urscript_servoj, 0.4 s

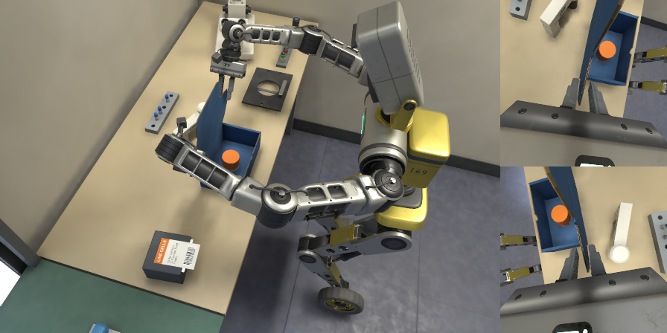R joints 91 27 -71 63 -75 88 -49, 564 -92 189, 2 50 -87, 100 -4 0, 20. L joints 104 34 -98 52 -52 88 -73, 576 199 189, -2 -50 -87, -100 4 0, 20. Torso joints 319. Base. Camera 270 835 1112, 12 -58 -81, -97 -24 3
servoj([1.5923, 0.4667, -1.2463, 1.1038, -1.3020, 1.5415, -0.8538]) # right
rq_move(208) # right
servoj([1.8127, 0.5888, -1.7139, 0.9035, -0.9057, 1.5392, -1.2752]) # left
rq_move(209) # left
set_torso([0.319])
set_base([0.000, 0.000, 0.0000])

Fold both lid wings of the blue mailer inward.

servoj([1.5941, 0.4661, -1.2456, 1.1027, -1.3015, 1.5433, -0.8534]) # right
rq_move(240) # right
servoj([1.8145, 0.5880, -1.7137, 0.9022, -0.9052, 1.5412, -1.2747]) # left
rq_move(241) # left
